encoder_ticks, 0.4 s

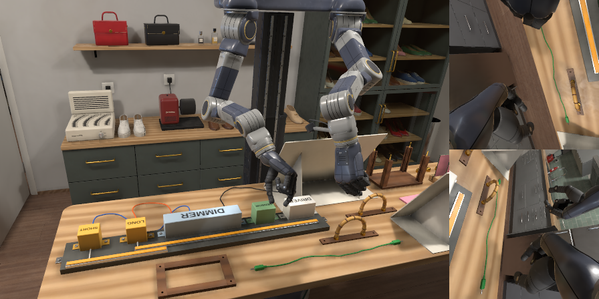R joints 56 19 -62 87 36 -54 -67, 543 -200 194, 39 -23 -89, 52 85 1, 13, tips 16 27 124, 16 66 125, 7 43 74, -10 40 66, -22 39 59. L joints -20 68 -58 26 28 -80 -19, 606 5 255, -2 74 -67, -55 55 63, 13, tips 15 -27 124, 15 -67 125, 6 -43 74, -10 -40 66, -22 -39 59. Torso joints 799. Base. Camera 1279 -550 704, -88 23 -41, 24 97 3
2690,2266,1344,3043,2454,1428,1289,13,16,27,124,16,66,125,7,43,74,-10,40,66,-22,39,59,1818,2825,1390,2340,2369,1136,1834,13,15,-27,124,15,-67,125,6,-43,74,-10,-40,66,-22,-39,59,799,0,0,2048

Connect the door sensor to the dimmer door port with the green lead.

2698,2261,1344,3048,2455,1425,1283,12,16,28,124,15,66,125,7,43,74,-10,40,66,-21,39,59,1819,2823,1388,2349,2367,1130,1839,12,15,-27,124,15,-65,125,6,-44,74,-10,-40,66,-21,-39,59,799,30,34,2054
